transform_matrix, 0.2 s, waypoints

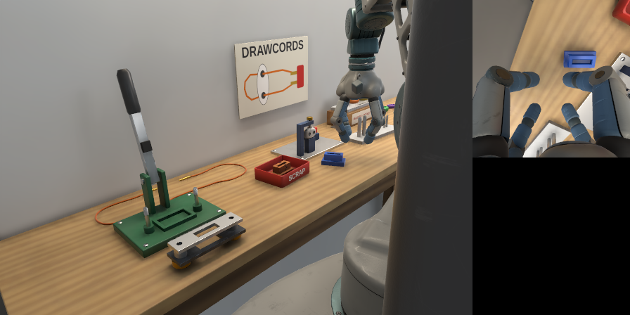R 487 -384 920, 0 0 -100, 99 -12 0, 55, tips 0 -37 157, 37 0 157, 0 37 157, -37 0 157. Camera -115 283 1197, 83 -44 -35, -49 -87 -7
matrix: 0.118 0.993 0.000 0.487 0.993 -0.118 0.001 -0.384 0.001 0.000 -1.000 0.920; gripper: 0.055; thumb: 0.000 -0.037 0.157; index: 0.037 0.000 0.157; middle: 0.000 0.037 0.157; ring: -0.037 0.000 0.157

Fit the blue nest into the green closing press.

matrix: 0.118 0.993 -0.002 0.494 0.993 -0.118 0.002 -0.355 0.002 -0.002 -1.000 0.924; index: 0.036 0.000 0.157; middle: 0.000 0.037 0.158; ring: -0.038 0.000 0.157
